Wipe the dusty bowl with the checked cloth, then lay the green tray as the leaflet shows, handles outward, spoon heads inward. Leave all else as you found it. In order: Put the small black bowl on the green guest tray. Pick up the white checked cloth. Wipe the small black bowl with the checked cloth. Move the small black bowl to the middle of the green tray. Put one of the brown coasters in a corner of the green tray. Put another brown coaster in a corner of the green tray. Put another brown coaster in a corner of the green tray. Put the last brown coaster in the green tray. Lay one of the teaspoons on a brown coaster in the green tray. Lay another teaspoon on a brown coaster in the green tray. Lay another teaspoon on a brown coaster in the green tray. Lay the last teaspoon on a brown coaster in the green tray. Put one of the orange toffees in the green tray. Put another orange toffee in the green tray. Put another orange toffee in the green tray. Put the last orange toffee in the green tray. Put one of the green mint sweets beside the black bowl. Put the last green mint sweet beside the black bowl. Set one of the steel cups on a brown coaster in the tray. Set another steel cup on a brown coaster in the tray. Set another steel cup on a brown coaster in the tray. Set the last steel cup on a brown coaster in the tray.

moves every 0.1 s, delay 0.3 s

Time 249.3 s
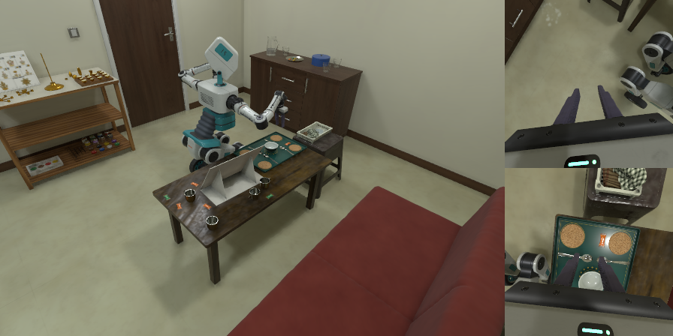C536 R560764761510599509569499427048e519723693 L434757911526597499496500400045e346719907

hold
B493500500
B481500501
B467500502
R499500500 B455500503
B446500503
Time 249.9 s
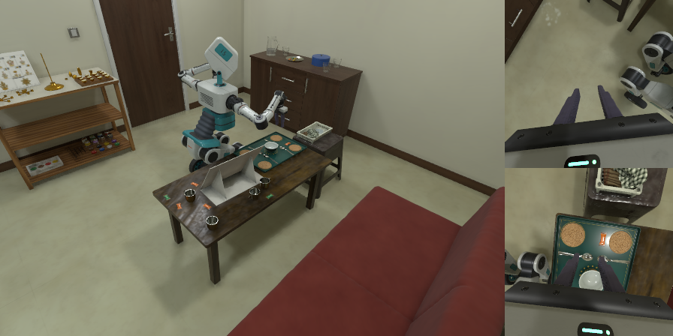C536 R557764759510599509569500427048e516723691 L431757909526597499496500400045e343719904

B441500503
B440500504
B441500504
B446499503
B454499502
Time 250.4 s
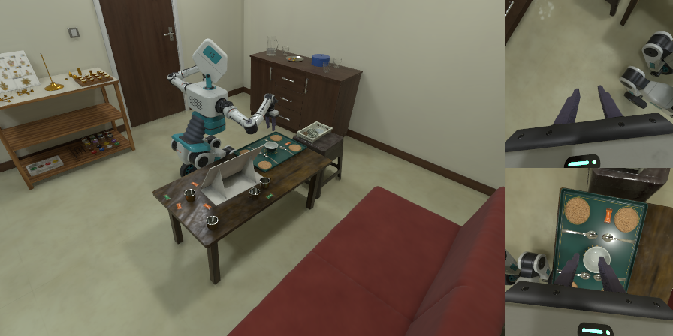C536 R533764739510599509570500428048e496723672 L405756886526597499497500400045e320719883

B464500502
B476500502
B489500501
B498500496
B501500487
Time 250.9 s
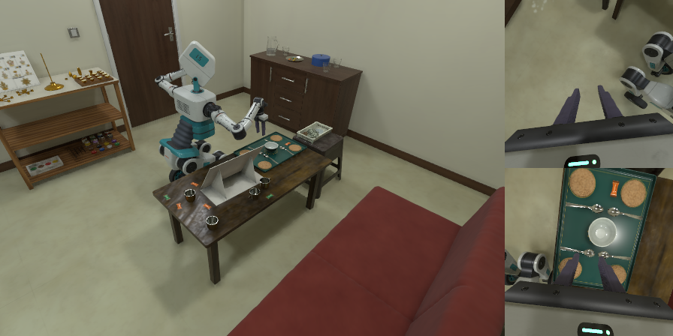C536 R519764726510599509570500429048e480723656 L390756872526596500498500400045e302719866

B501500477
R500500499 B500500467
L501500500 B500500457
R500500499 B499500448
B499500441
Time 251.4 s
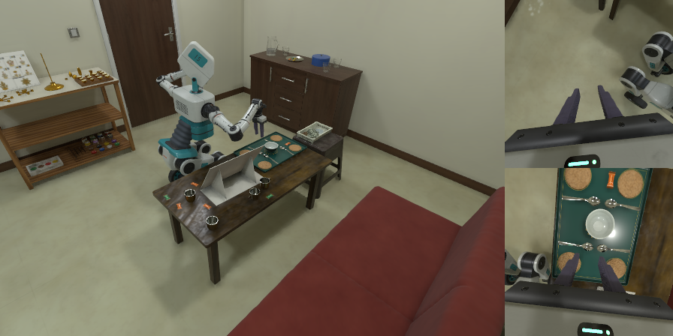C536 R516764714511599508564500423048e473723650 L399757872526597497490500401045e310719871

B499500435
B500500430
R499500499 B500500426
L501500500 B500500423
B500500422
